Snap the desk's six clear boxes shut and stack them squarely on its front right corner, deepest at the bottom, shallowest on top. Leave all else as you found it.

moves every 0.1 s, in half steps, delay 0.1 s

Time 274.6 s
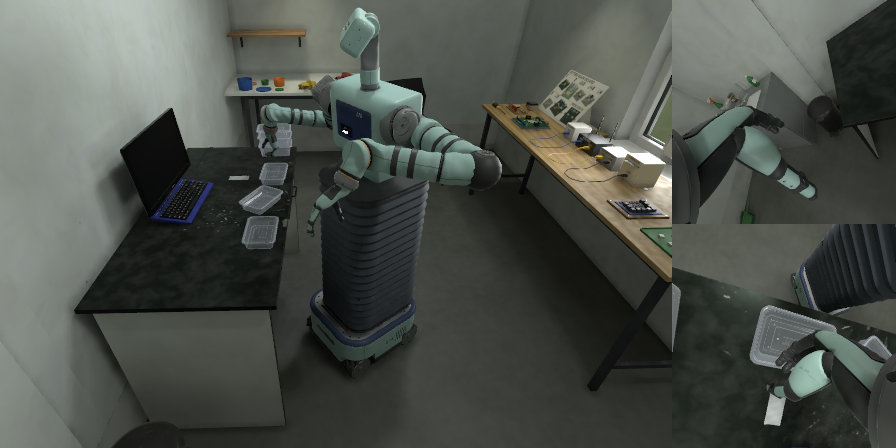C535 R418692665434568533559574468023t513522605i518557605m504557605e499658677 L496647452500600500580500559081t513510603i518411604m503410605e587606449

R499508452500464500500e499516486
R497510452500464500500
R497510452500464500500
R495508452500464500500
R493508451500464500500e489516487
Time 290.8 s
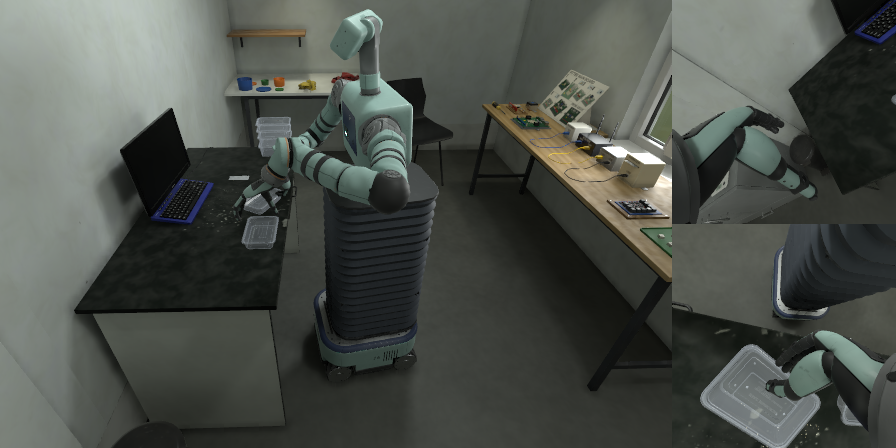C535 R440705594436566538557575466022t513522605i517557606m504556605e477670647 L448647464500600500598500520081t513510603i518411604m503410605e530606423

R506504472498492500500
R503500488
hold
hold
R502498502
hold
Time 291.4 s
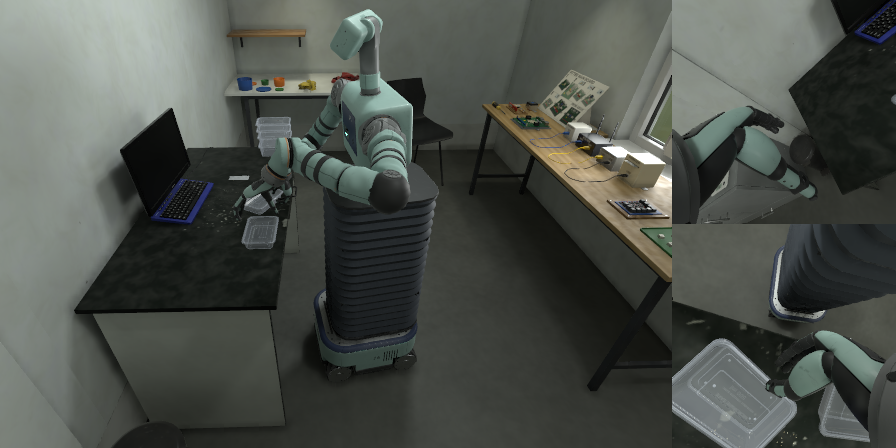C535 R440706588434566535559575469022t513522605i517557606m504556605e477671644 L448647464500600500598500520081t513510603i518411604m503410605e530606423

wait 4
R502498504
hold
R500498502
hold
hold
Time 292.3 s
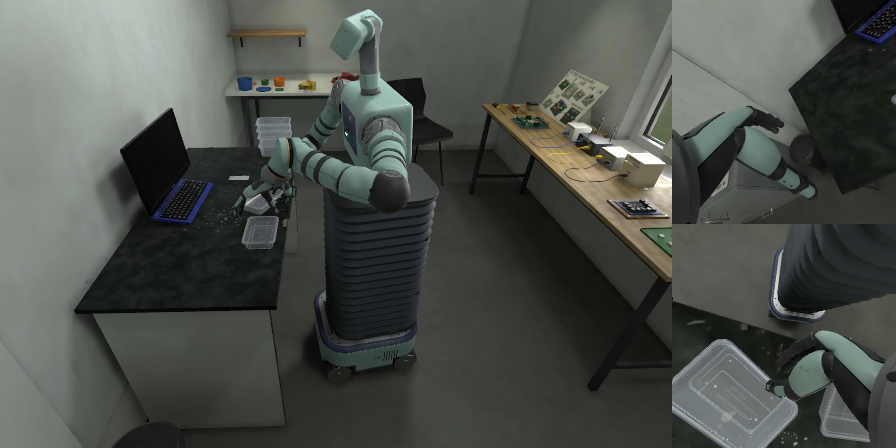C535 R440707588434566535559575469022t513522605i517557606m504556605e477671645 L448647464500600500598500520081t513510603i518411604m503410605e530606423

R496504504
R490510507
R483516511
R479522513
R481520513
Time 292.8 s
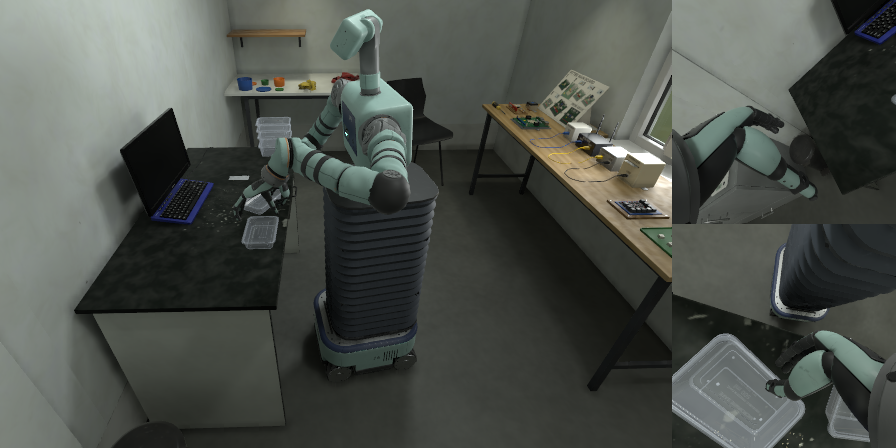C535 R436711590434567535559575469022t513522605i517557606m504556605e477671646 L448647464500600500598500520081t513510603i518411604m503410605e530606423

R485514511
R490508507
R494504506
hold
hold
